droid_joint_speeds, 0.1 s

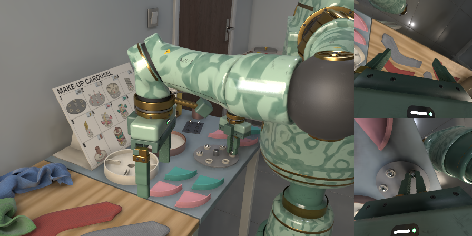R joints 7 50 -51 119 61 -95 24, 243 -249 808, 0 -1 -100, -86 50 0, 14. L joints 121 88 -122 125 121 -103 69, 328 401 1082, -1 -1 -100, 0 100 -1, 110. Torso joints 430. Base. Camera 148 945 1440, 23 -89 -40, -96 -26 3

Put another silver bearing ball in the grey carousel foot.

[0.01, -0.01, 0.00, -0.02, 0.01, -0.01, 0.00, 1.00, 0.00, 0.00, 0.00, 0.00, 0.00, 0.00, 0.00, 0.00, 0.000, 0.000, 0.000, 0.00]
